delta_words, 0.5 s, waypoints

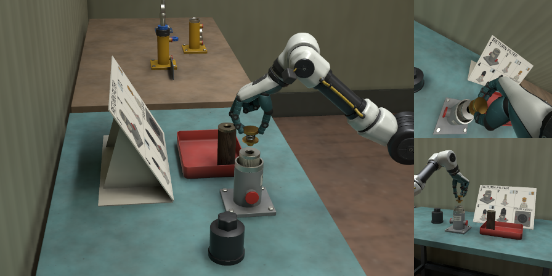R 117 568 1255, 0 100 0, -98 0 21, 32, tips 15 23 124, 25 69 125, 6 70 125, -10 43 56, -22 42 51. Base. Camera 783, 1 43 90, 100 -2 0

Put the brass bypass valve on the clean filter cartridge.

R near 1 tipaway 0 close 15t502522494i498489497m500490497r500499500l500500500 B500500500
